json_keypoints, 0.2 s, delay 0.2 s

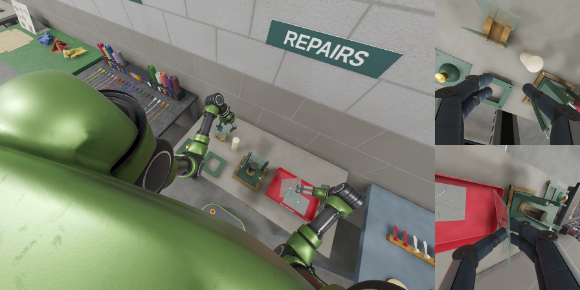R 461 -244 223, 2 61 -79, -29 76 58, 0, tips 0 -7 143, 12 6 146, -12 6 147. L 565 280 251, 0 0 -100, 32 -95 0, 46, tips 0 32 145, 12 -31 146, -12 -30 146. Base. Camera 89 36 1018, 40 26 -88, 54 -84 0
{"right": {"points": [458.6, -317.9, 317.3, 463.9, -251.7, 216.8, 458.2, -236.5, 228.5], "thumb": [0.0, -7.0, 143.3], "index": [11.5, 5.8, 145.9], "middle": [-11.5, 5.5, 146.7]}, "left": {"points": [564.7, 280.7, 370.8, 575.4, 249.3, 250.9, 554.4, 311.3, 250.7], "thumb": [0.0, 32.1, 145.3], "index": [11.5, -30.7, 146.2], "middle": [-11.5, -30.4, 146.3]}, "base": [0.0, 0.0, 0.000]}

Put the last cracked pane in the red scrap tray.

{"right": {"points": [450.9, -362.7, 240.0, 465.4, -289.2, 145.8, 465.3, -274.5, 159.3], "thumb": [0.0, 23.9, 121.4], "index": [11.5, -24.2, 125.9], "middle": [-11.5, -26.3, 126.6]}, "left": {"points": [564.8, 280.8, 370.8, 575.5, 249.6, 250.9, 554.5, 311.3, 250.6], "thumb": [0.0, 31.7, 144.8], "index": [11.5, -30.9, 146.2], "middle": [-11.5, -30.2, 146.5]}, "base": [0.1, -0.1, 0.000]}
